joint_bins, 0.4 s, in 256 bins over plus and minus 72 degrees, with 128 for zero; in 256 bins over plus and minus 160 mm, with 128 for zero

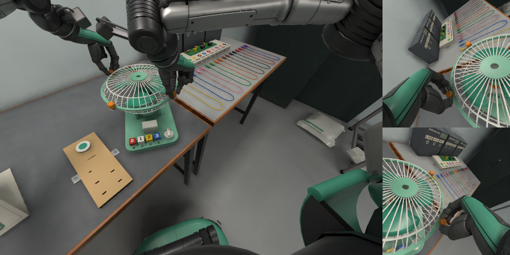R joints 123 32 -102 112 75 -99 114, 496 -91 189, 0 0 -100, 79 -61 0, 12, tips 15 33 125, 24 60 126, 6 60 126, -10 40 66, -22 39 60. L joints 105 32 -87 70 92 -60 1, 667 93 189, 0 0 -100, -79 62 0, 13, tips 15 -33 124, 24 -61 125, 6 -61 125, -10 -40 66, -21 -39 59. Torso joints 204. Base. Camera 154 -26 445, 59 -23 -77, -30 -95 5

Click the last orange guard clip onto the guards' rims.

127 128 128 128 127 128 129 0 129 137 124 127 123 126 128 125 126 128 128 126 128 128 126 127 127 128 127 128 129 128 0 129 123 127 128 131 128 128 130 127 128 128 126 128 128 128 128 128 128 128
